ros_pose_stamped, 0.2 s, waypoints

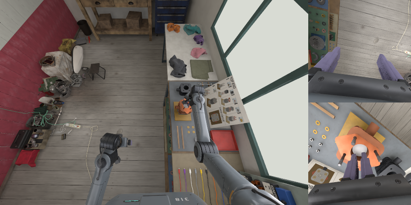R 551 -294 213, -1 0 -100, 74 68 0, 12. L 251 200 288, 0 0 -100, 0 100 0, 94. Base. Head -2 66. Camera 219 -2 1008, 40 -1 -92, -3 -100 0
right_pose: {position: {x: 0.5512, y: -0.2941, z: 0.2129}, orientation: {x: -0.403, y: -0.915, z: 0.002, w: 0.002}}
right_gripper: {position: 0.0123}
left_pose: {position: {x: 0.2507, y: 0.2002, z: 0.2884}, orientation: {x: 0.000, y: 1.000, z: 0.000, w: 0.000}}
left_gripper: {position: 0.0940}
base: {forward: 0.0000, left: 0.0000, turn_left: 0.000}
head: {pan: -0.027, tilt: 1.156}

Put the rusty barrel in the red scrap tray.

right_pose: {position: {x: 0.5511, y: -0.2931, z: 0.1869}, orientation: {x: -0.407, y: -0.913, z: 0.000, w: -0.002}}
left_pose: {position: {x: 0.2506, y: 0.2003, z: 0.2884}, orientation: {x: 0.000, y: 1.000, z: 0.000, w: 0.000}}
base: {forward: 0.0002, left: 0.0001, turn_left: 0.000}
